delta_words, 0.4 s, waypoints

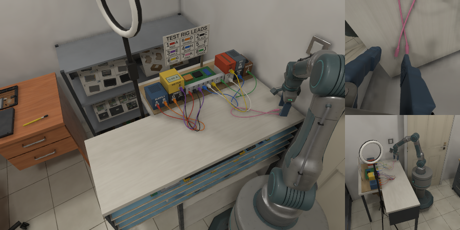R 516 804 790, 12 98 17, 21 -19 96, 50. Base. Camera 873, -4 73 68, 100 6 0

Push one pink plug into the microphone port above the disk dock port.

R down 9 B500499500
